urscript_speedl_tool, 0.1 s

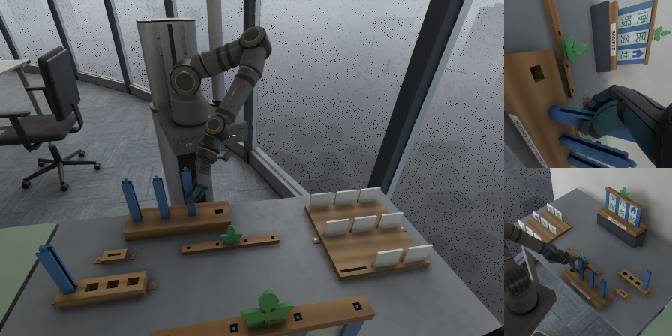R -171 518 594, -58 80 -13, 23 1 -97, 13, tips 13 26 104, 18 52 105, 4 51 106. Base. Camera 625, 1 57 82, 100 -2 0

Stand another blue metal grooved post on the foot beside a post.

speedl(in_tool([0.017, 0.000, 0.024, 0.00, 0.00, 0.00]), a=5)
rq_move(255)
set_thumb([0.000, 0.000, 0.000])
set_index([0.000, 0.000, 0.000])
set_middle([0.000, 0.000, 0.000])
set_base([0.000, 0.000, 0.00])
